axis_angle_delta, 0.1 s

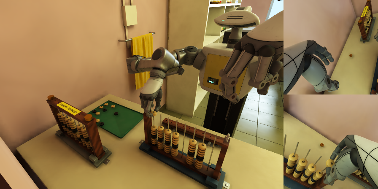R 654 -74 207, 8 9 -99, 98 16 9, 11, tips 17 32 122, 18 71 124, 7 48 73, -11 45 65. L 702 211 433, 0 0 -100, -87 50 0, 54, tips 13 -16 134, 26 -86 135, 6 -86 135, -11 -44 71. Base. Camera 1015 250 577, -59 -64 -49, -71 70 -6

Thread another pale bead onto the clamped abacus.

right position: 0.0 0.0 -0.1; rotation: 0.92 0.23 -0.30 0.1; gripper: 0.9; thumb: -0.1 0.1 0.1; index: 0.0 -0.1 0.0; middle: 0.0 0.0 0.0; ring: 0.0 0.0 -0.1
left position: 0.0 0.0 0.0; thumb: 0.0 0.1 0.0; index: 0.0 0.0 0.0; middle: 0.0 0.0 0.0; ring: 0.0 0.0 0.0
base: 0.0 0.0 0.0
